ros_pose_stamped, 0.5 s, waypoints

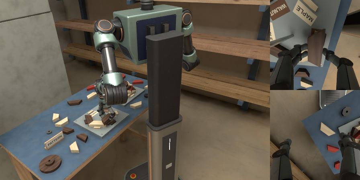R 375 -300 183, 0 0 -100, 0 100 0, 126, tips 0 -75 146, 12 74 147, -12 74 147. L 136 266 75, 0 0 -100, -87 -49 0, 36, tips 0 27 145, 12 -26 147, -12 -26 147. Base. Camera -916 582 883, 77 -39 -50, -48 -88 -6
right_pose: {position: {x: 0.3754, y: -0.3004, z: 0.1834}, orientation: {x: 0.000, y: -1.000, z: 0.000, w: 0.001}}
right_gripper: {position: 0.1261}
right_thumb: {thumb_x: 0.0000, thumb_y: -0.0749, thumb_z: 0.1456}
right_index: {index_x: 0.0115, index_y: 0.0737, index_z: 0.1467}
right_middle: {middle_x: -0.0115, middle_y: 0.0737, middle_z: 0.1467}
left_pose: {position: {x: 0.1357, y: 0.2660, z: 0.0746}, orientation: {x: -0.864, y: 0.504, z: -0.001, w: 0.001}}
left_gripper: {position: 0.0357}
left_thumb: {thumb_x: 0.0000, thumb_y: 0.0270, thumb_z: 0.1453}
left_index: {index_x: 0.0115, index_y: -0.0258, index_z: 0.1467}
left_middle: {middle_x: -0.0115, middle_y: -0.0258, middle_z: 0.1467}
base: {forward: 0.0000, left: 0.0000, turn_left: 0.000}

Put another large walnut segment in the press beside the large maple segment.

right_pose: {position: {x: 0.3764, y: -0.2999, z: 0.1831}, orientation: {x: 0.000, y: -1.000, z: -0.001, w: 0.001}}
right_index: {index_x: 0.0115, index_y: 0.0736, index_z: 0.1468}
right_middle: {middle_x: -0.0115, middle_y: 0.0736, middle_z: 0.1468}
left_pose: {position: {x: 0.1388, y: 0.2438, z: 0.0686}, orientation: {x: -0.845, y: 0.535, z: -0.003, w: -0.002}}
left_gripper: {position: 0.0211}
left_thumb: {thumb_x: 0.0000, thumb_y: 0.0192, thumb_z: 0.1432}
left_index: {index_x: 0.0115, index_y: -0.0200, index_z: 0.1446}
left_middle: {middle_x: -0.0115, middle_y: -0.0201, middle_z: 0.1446}
base: {forward: -0.0001, left: 0.0006, turn_left: 0.000}
